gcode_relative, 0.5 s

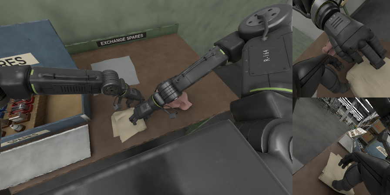R 295 -61 52, 1 16 -99, 0 99 16, 41, tips 12 12 104, 20 66 105, 5 66 105, -8 34 55, -18 33 50. L 381 -58 51, 0 16 -99, 0 99 16, 41, tips 12 -13 104, 20 -66 106, 5 -66 105, -8 -34 55, -18 -33 50. Base. Head -20 58. Camera 119 -25 542, 50 -18 -85, -34 -94 0

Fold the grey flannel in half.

T1 G91 G1 X29.9 Y-26.0 Z45.1 A-5.4 B0.2 C-12.9 S40.8
T2 G91 G1 X38.9 Y37.7 Z43.5 A-5.1 B0.1 C11.3 S40.7
